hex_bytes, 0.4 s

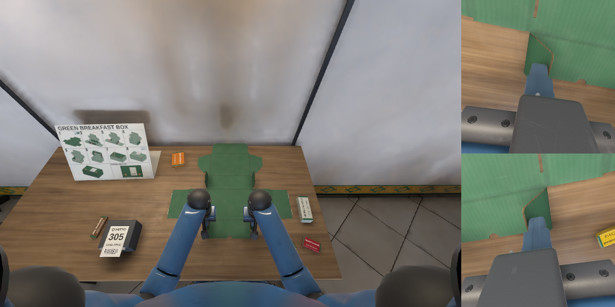R 96 806 260, 0 100 1, 100 0 0, 0. L -105 804 260, 0 100 0, 100 0 1, 0. Base. Camera 880, 0 79 62, 100 0 0

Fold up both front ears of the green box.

7FE6C39A7800800800FFC80A9449B4800800800FFF800800800
